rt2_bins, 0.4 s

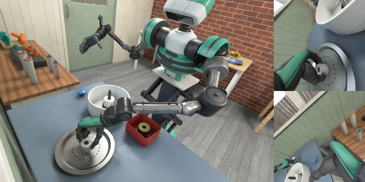R 450 -337 216, 34 86 -38, 87 -45 -23, 96, tips 15 -12 123, 21 106 124, 4 106 125, -13 107 122, -28 104 102. L 687 142 30, 39 16 -90, -38 92 0, 35, tips 15 -17 124, 24 -66 125, 6 -68 125, -10 -40 65, -21 -39 59. Camera 821 488 533, -59 -59 -55, -77 62 16

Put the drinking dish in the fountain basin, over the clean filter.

0 128 128 128 128 128 128 0 128 128 128 128 128 128 128 128 128 128 128 128 128 128 128 128 128 131 128 128 128 204 129 122 126 128 131 128 128 130 127 128 128 125 129 127 125
